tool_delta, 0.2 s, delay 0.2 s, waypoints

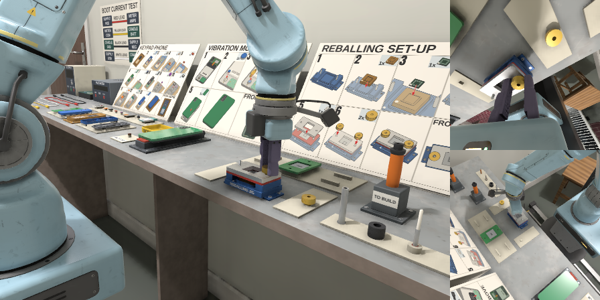R 82 184 546, 1 100 0, 29 0 -96, 20. Camera 237, 0 27 96, 100 -2 0

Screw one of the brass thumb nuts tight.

R505502500500500464509
